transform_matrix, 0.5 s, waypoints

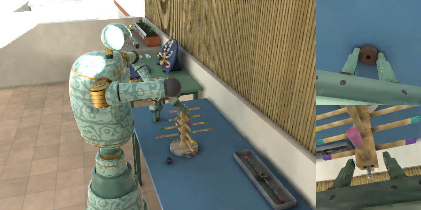R 430 78 272, 62 16 -77, -27 96 -2, 60. L 256 437 16, -1 1 -100, 49 87 0, 37. Base. Camera 376 -1483 1058, -5 90 -44, 100 4 -3
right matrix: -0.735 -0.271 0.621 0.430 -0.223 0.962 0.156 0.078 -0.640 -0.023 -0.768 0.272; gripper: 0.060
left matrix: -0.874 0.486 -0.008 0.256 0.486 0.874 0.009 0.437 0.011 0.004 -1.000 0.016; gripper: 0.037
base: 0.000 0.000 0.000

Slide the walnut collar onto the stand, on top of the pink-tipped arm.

right matrix: -0.725 -0.346 0.595 0.390 -0.282 0.938 0.201 0.066 -0.628 -0.022 -0.778 0.310
left matrix: -0.874 0.486 -0.006 0.261 0.486 0.874 0.010 0.429 0.010 0.006 -1.000 0.057; gripper: 0.000
